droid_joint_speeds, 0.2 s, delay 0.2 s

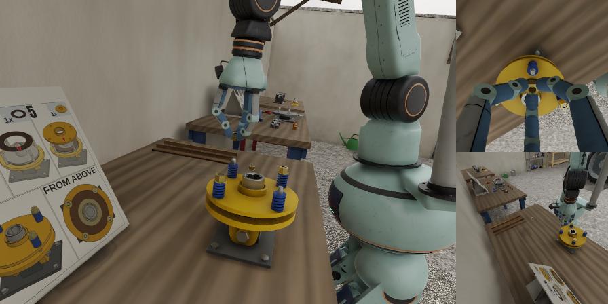R joints -38 12 112 -7 50 -156, 333 261 1027, 2 -1 -100, -95 -32 -1, 12, tips 0 -14 146, 13 7 146, -11 6 146. Torso joints 279. Base. Camera 230 812 1145, 20 -94 -28, -97 -24 11

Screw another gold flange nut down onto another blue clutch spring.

[0.00, 0.01, -0.01, 0.00, 0.00, 0.00, 1.00, 0.000, 0.000, 0.000, 0.000, 0.000, 0.000, 0.000, 0.000, 0.000, 0.000, 0.000, 0.000, 0.00]
